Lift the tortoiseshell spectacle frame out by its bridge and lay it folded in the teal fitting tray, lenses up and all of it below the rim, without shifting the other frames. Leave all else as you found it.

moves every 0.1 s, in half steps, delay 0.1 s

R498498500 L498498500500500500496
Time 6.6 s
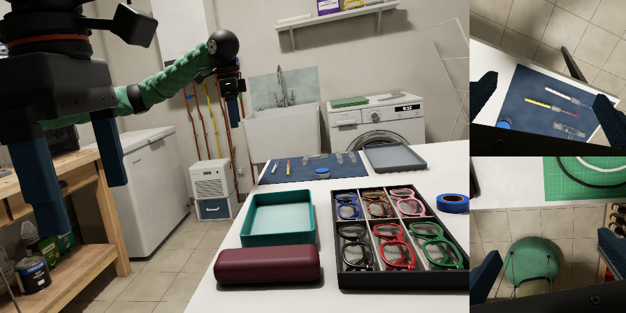C512 R467522325500600500495500400110e382482232 L499530495500600500505500600110e407500578

L505496486498496502500
L519496468495488506490
L536498443495478508500
R498498498 L550500425493470511493
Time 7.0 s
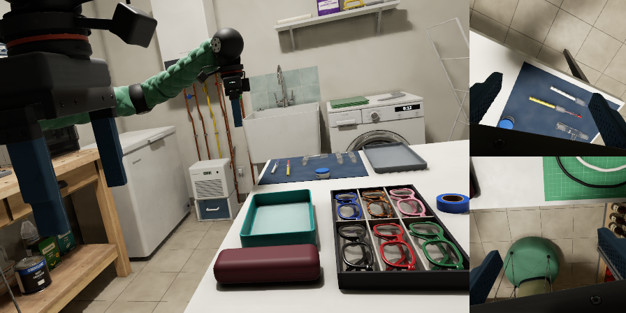C512 R467522325500600500495500400110e382482232 L502530490497600498499502600100e410500575

L555500413491466513500
L558500409489464513493e579508416
R496496502 L557502411489466511500e573508415
L557504413489466511493e569512413
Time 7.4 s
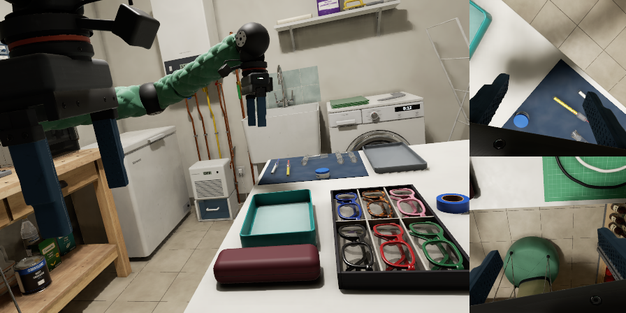C512 R467522324500600500495500400110e382482232 L515531472489599489474507596086e424501561

L557508415489466513500e565516410
L559510414489464513494e564516406
L559512412489464513500e560518404
L559512414491464511493e554518403
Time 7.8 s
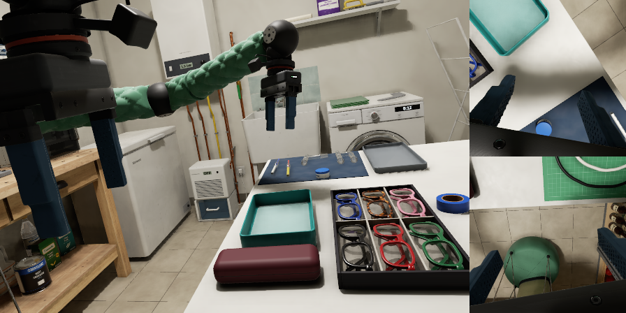C512 R467522324500600500495500400110e381482232 L528533453483596478450511586073e437503544

L557516415491466511500e548516404
L557518415489466511493e546514402
L558522420489464511500
L559524418489464513497
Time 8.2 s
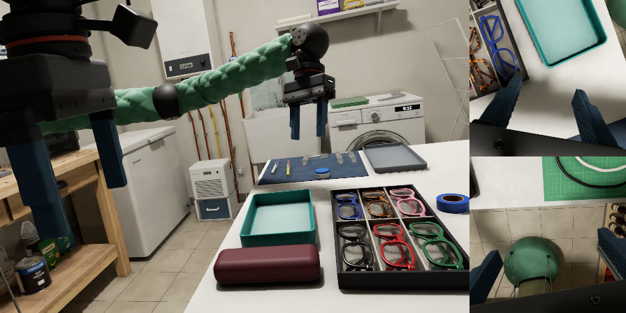C512 R467522324500600500495500400110e381482232 L540537435481592467429510569059e446506527

L556530421489464511500
L556538421489464511500
L553544429489464511500
L549550431489466511500
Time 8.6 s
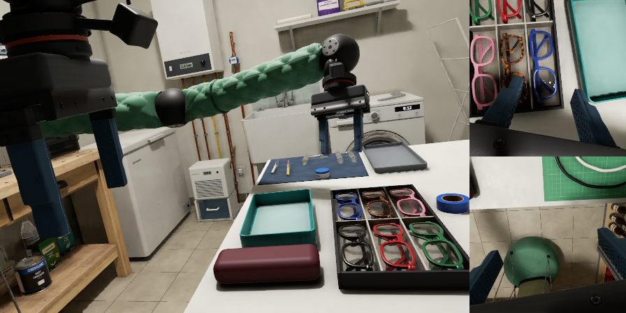C512 R467522324500600500495500400110e382482232 L551543420482588457414507550056e452510508

L542554440491468511500
L533552453491472509500e513522415
L523540470493478505500
L514526485496486502500
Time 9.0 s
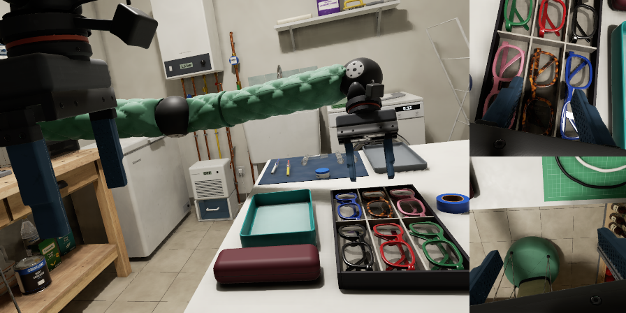C512 R467522324500600500495500400110e382482232 L561555406484583447404501529056e455515493

L505514494498492500500
L500504500
hold
L498498502500500500500
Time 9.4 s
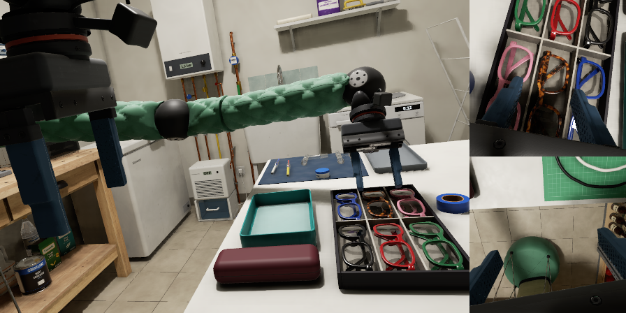C512 R467522324500600500495500400110e382482232 L563559404487582444403500522056e455517490

hold
L496496502500500500466
L498498502
L500502504
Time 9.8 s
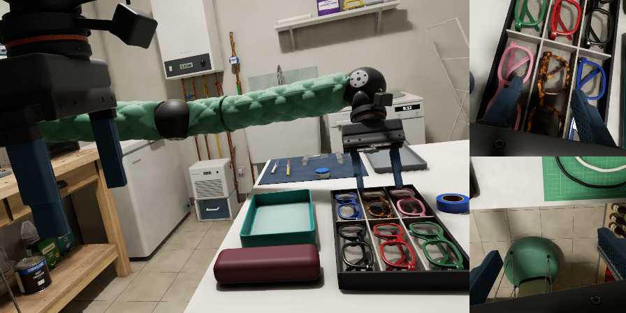C512 R467522324500600500495500400110e382482232 L563559403487582444403500522056e455517490

L500506502
L500506502
L500506502498500500500
L500506504
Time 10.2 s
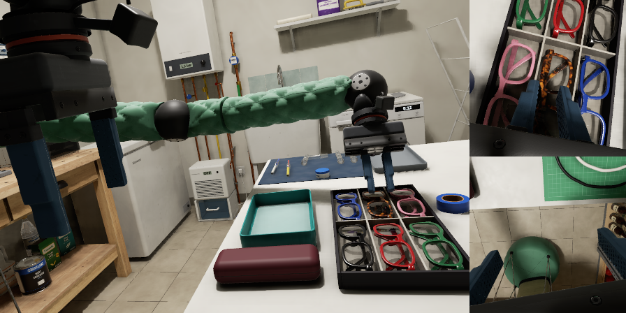C512 R467522324500600500495500400110e382482232 L564561404487582444403500523022e455518489

L500508504
L498506502
L496506502
L496506502
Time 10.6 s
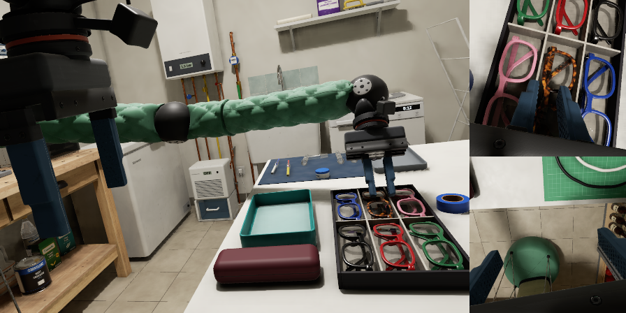C512 R467522324500600500495500400110e382482232 L564563404487582444403500523022e455519488

L498504502
L498500502
L496498502
hold
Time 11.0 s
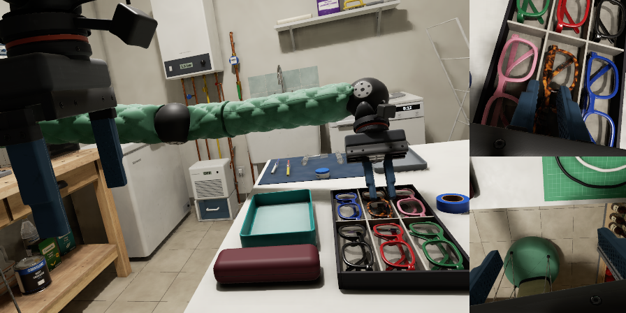C512 R467522324500600500495500400110e382482232 L564565404487582444403500523022e455520488

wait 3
L498498502500500500484
hold
hold
L496496504
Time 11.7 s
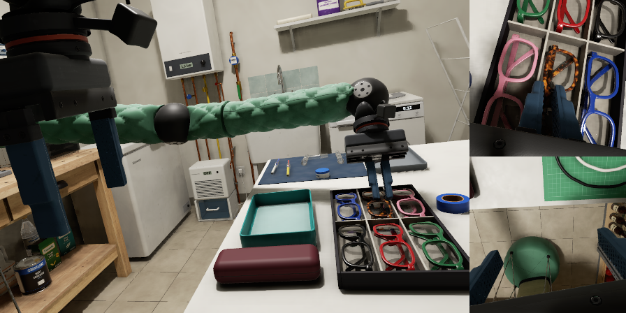C512 R467522324500600500495500400110e382482232 L564565404487582444403500523007e455520487

hold
hold
hold
L496486502
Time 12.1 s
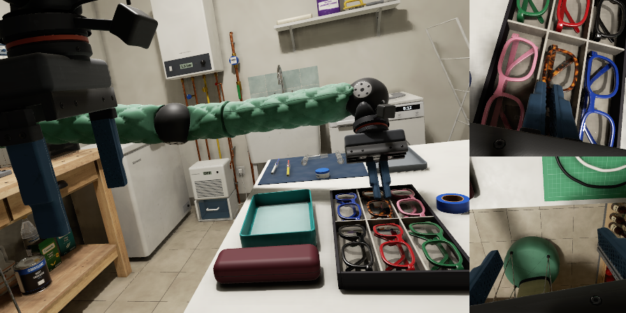C512 R467522324500600500495500400110e382482232 L564565404487582444403500523007e455520488

L496474502
L498454502
L498436502
L496416502e509454473
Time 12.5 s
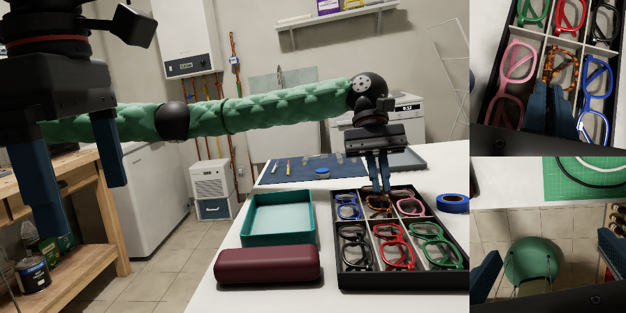C512 R467522324500600500495500400110e382482232 L564560404487582444403500522007e455518488

L490406503
L473402505
L451414505
L429438507500498500500
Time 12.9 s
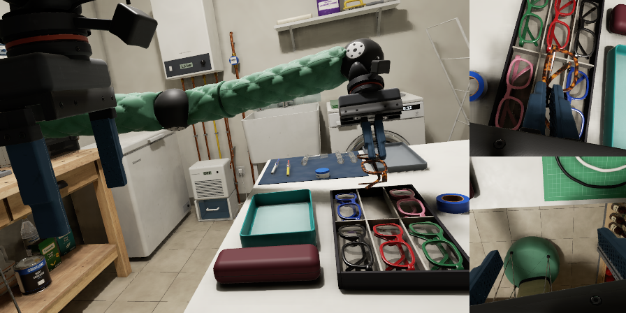C512 R467522324500600500495500400110e382482232 L562542404487582444403500522007e456510493

L411460505500496502500e481512570
L401482508498496502500e478520576
L399492508e475524572
L401500506500498502500
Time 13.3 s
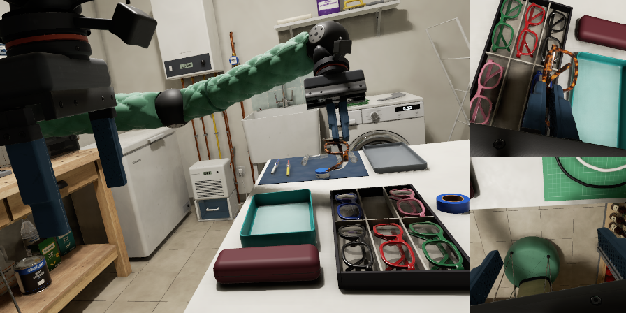C512 R467522324500600500495500400110e382482232 L548533405489582444402500520007e451511511

L401504504500496502500
L411510505
L427516507
L451522505
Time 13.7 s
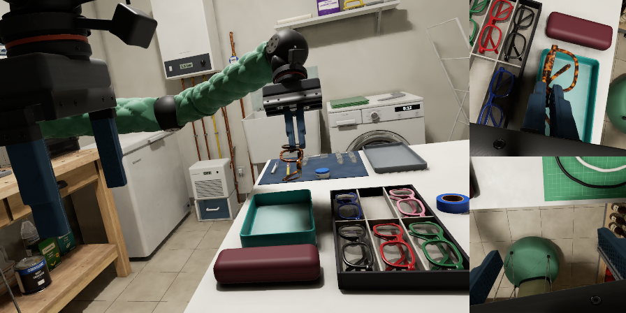C512 R467522324500600500495500400110e382482232 L526534406490582444402500518007e445515526

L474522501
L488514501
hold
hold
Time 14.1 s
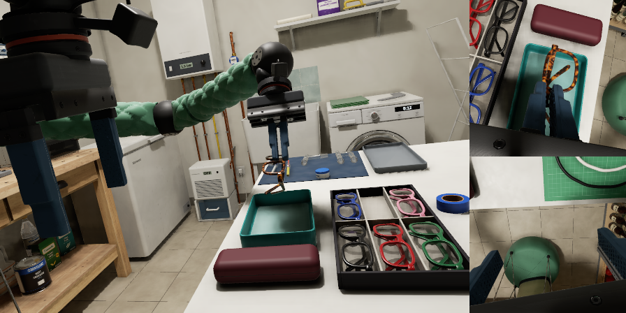C512 R467522324500600500495500400110e382482232 L519539406490582443402500518007e442519530

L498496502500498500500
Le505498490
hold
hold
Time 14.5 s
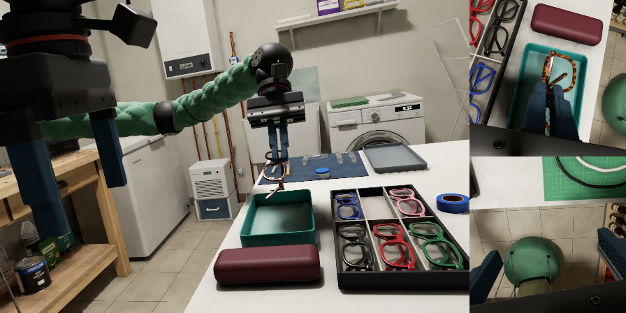C512 R467522324500600500495500400110e382482232 L519539406490582443401500517007e442518531

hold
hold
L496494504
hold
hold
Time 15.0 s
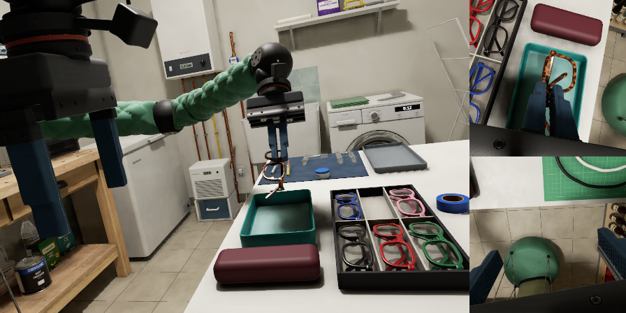C512 R467522324500600500495500400110e382482232 L519538406490582443401500517007e442518531

hold
L498512504492500501500
L498530504484500502500
L498550504478500504500
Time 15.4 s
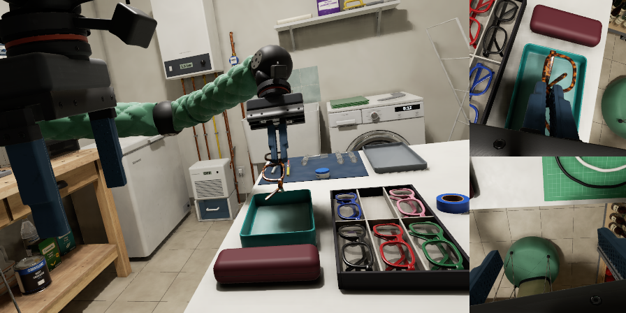C512 R467522324500600500495500400110e382482232 L519540406489580440401500517007e442519532

L498558504476500504500
L500564504482500502500
L498564502
L498556500e497528488
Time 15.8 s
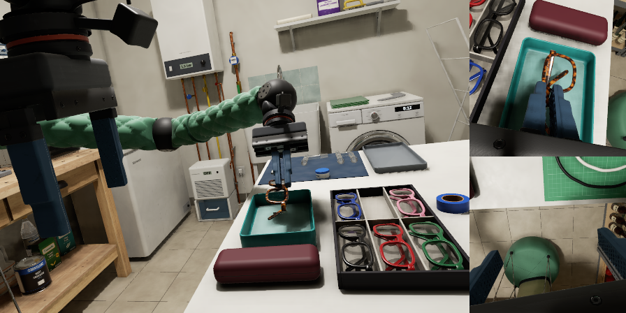C512 R467522324500600500495500400110e382482232 L519553407488570430402500517007e437532534

L498546500
L498532502
L496522502
L498510504
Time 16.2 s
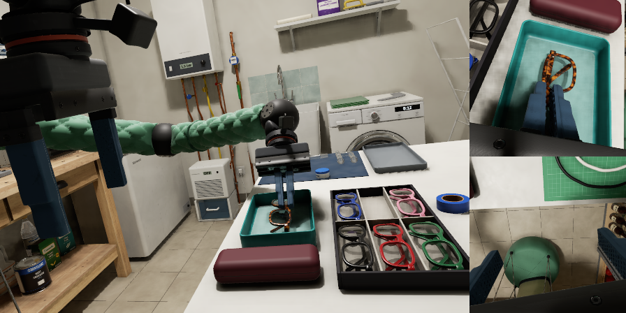C512 R467522324500600500495500400110e382482232 L519563406488570430401500517007e436537534

hold
L498498502
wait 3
L498498502500500500519
hold
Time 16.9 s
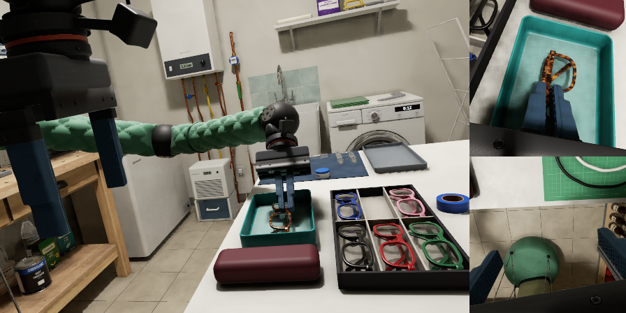C512 R467522324500600500495500400110e382482232 L519564407488570430401500517007e435537534

hold
hold
L498488502
L498474502
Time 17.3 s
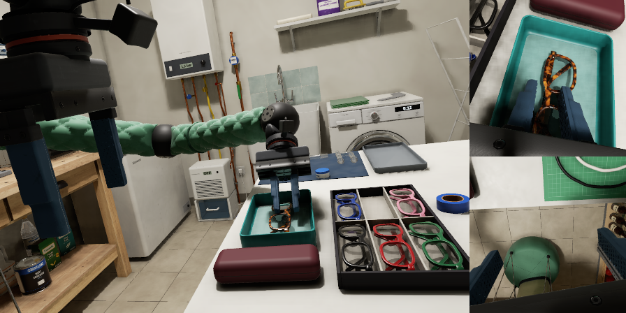C512 R467522324500600500495500400110e382482232 L519564407488570430401500517026e435537534

L500452502500500500533
L500430502
L498410502498500500540
L498400504498500500533e517458492
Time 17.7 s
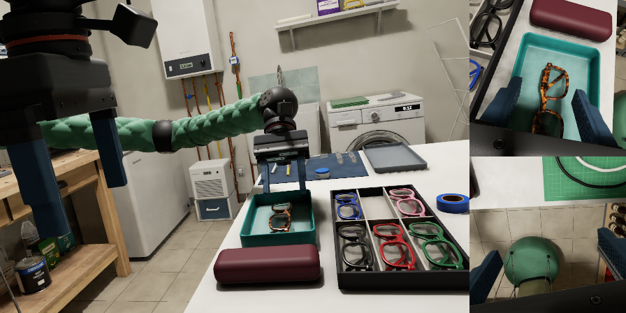C512 R467522324500600500495500400110e382482232 L519553406488570430401500517069e437534534

L498406504500500500530
L498428502
L498456500
L500478502
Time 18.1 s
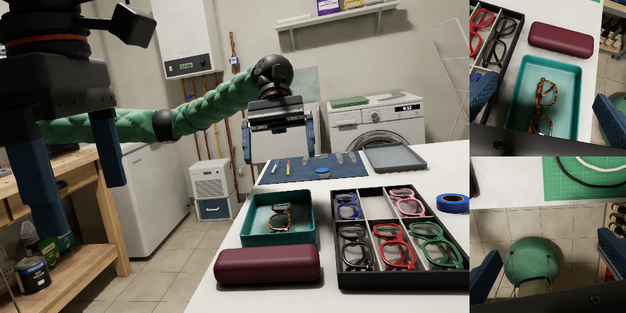C512 R467522324500600500495500400110e382482232 L519537407487570430401500517110e439525534

hold
hold
hold
hold
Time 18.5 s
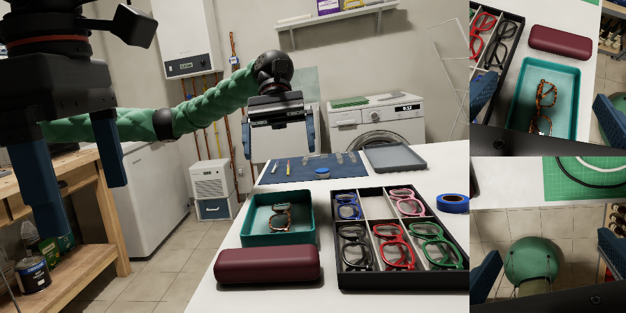C512 R467522324500600500495500400110e382482232 L519535407487570430402500517110e439524534

hold
hold
hold
hold
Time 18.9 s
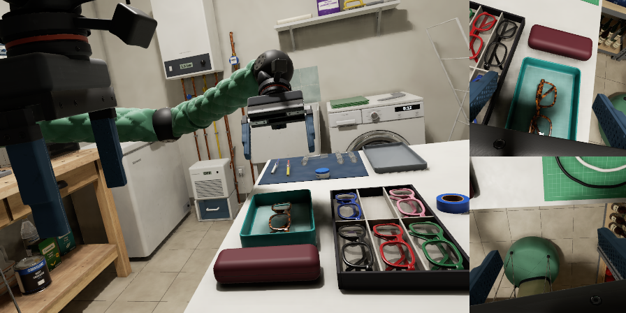C512 R467522324500600500495500400110e382482232 L519535407487570430402500517110e439524534

hold
hold
hold
hold
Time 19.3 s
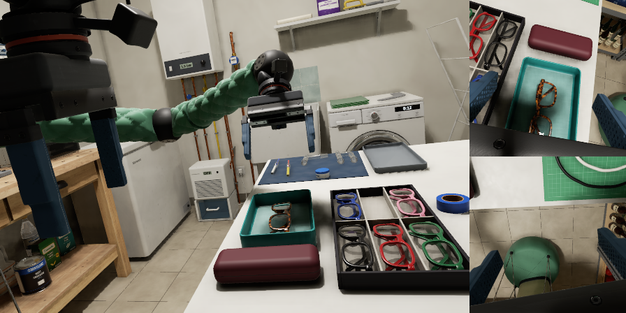C512 R467522324500600500495500400110e382482232 L519536407487570430402500517110e439524534

done
